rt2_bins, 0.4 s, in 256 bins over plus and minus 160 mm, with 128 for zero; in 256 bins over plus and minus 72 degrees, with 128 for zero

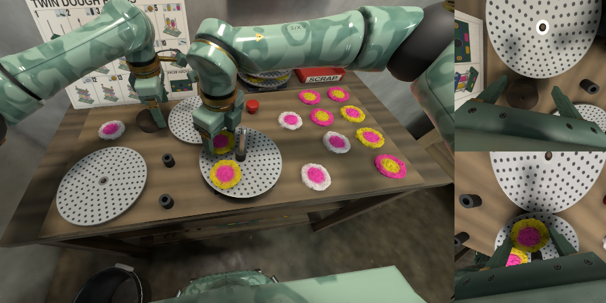R 476 -26 78, -1 0 -100, 72 -70 0, 75. L 608 129 70, 0 0 -100, -100 -1 0, 92. Base. Head -7 56. Camera 205 -8 430, 55 -7 -83, -12 -99 0

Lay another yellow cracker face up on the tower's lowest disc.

0 128 128 125 128 128 128 86 128 128 128 128 128 128 43 128 128 128 128 128
